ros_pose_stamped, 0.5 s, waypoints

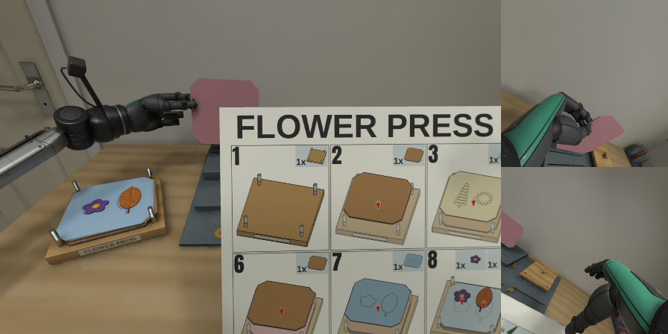R 450 -342 337, 42 0 -91, 91 0 42, 96, tips 15 -12 123, 21 106 124, 4 106 125, -13 107 122, -28 104 102. L 752 124 174, 9 -100 1, -99 -9 5, 0, tips 15 -42 124, 24 -53 125, 6 -53 124, -10 -40 61, -21 -40 55. Base. Head -1 13. Camera 238 -2 319, 85 -1 -52, -1 -100 0
right_pose: {position: {x: 0.4496, y: -0.3417, z: 0.3374}, orientation: {x: 0.692, y: 0.689, z: 0.153, w: 0.155}}
right_gripper: {position: 0.0960}
right_thumb: {thumb_x: 0.0150, thumb_y: -0.0121, thumb_z: 0.1231}
right_index: {index_x: 0.0211, index_y: 0.1056, index_z: 0.1242}
right_middle: {middle_x: 0.0040, middle_y: 0.1063, middle_z: 0.1253}
right_ring: {ring_x: -0.0125, ring_y: 0.1067, ring_z: 0.1216}
right_little: {little_x: -0.0281, little_y: 0.1044, little_z: 0.1022}
left_pose: {position: {x: 0.7518, y: 0.1238, z: 0.1743}, orientation: {x: 0.533, y: -0.461, z: 0.511, w: 0.492}}
left_gripper: {position: 0.0000}
left_thumb: {thumb_x: 0.0147, thumb_y: -0.0418, thumb_z: 0.1239}
left_index: {index_x: 0.0241, index_y: -0.0529, index_z: 0.1248}
left_middle: {middle_x: 0.0062, middle_y: -0.0533, middle_z: 0.1244}
left_ring: {ring_x: -0.0102, ring_y: -0.0401, ring_z: 0.0608}
left_little: {little_x: -0.0213, little_y: -0.0396, little_z: 0.0550}
base: {forward: 0.0000, left: 0.0000, turn_left: 0.000}
head: {pan: -0.013, tilt: 0.225}

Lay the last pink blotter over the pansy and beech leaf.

right_pose: {position: {x: 0.4492, y: -0.3412, z: 0.3382}, orientation: {x: 0.691, y: 0.689, z: 0.153, w: 0.155}}
left_pose: {position: {x: 0.6828, y: 0.2079, z: 0.1531}, orientation: {x: 0.674, y: -0.245, z: 0.381, w: 0.584}}
left_thumb: {thumb_x: 0.0168, thumb_y: -0.0604, thumb_z: 0.1161}
left_index: {index_x: 0.0220, index_y: -0.0445, index_z: 0.1212}
left_middle: {middle_x: 0.0055, middle_y: -0.0448, middle_z: 0.1200}
left_ring: {ring_x: -0.0101, ring_y: -0.0413, ring_z: 0.0568}
left_little: {little_x: -0.0204, little_y: -0.0406, little_z: 0.0524}
base: {forward: 0.0001, left: 0.0000, turn_left: 0.000}
